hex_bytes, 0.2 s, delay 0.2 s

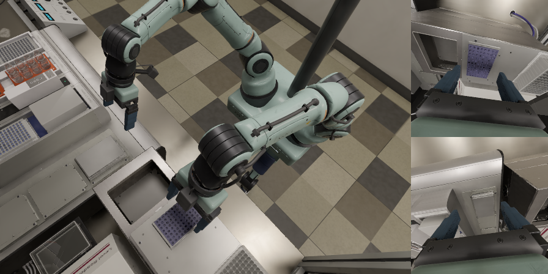R -202 615 380, -22 95 -20, 68 0 -74, 94. L 0 558 105, -25 94 -23, 67 0 -74, 83. Camera 1698, 7 89 45, 100 -7 0

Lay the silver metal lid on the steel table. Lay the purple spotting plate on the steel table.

6CB80D97D8008008000008008008008008008001DE
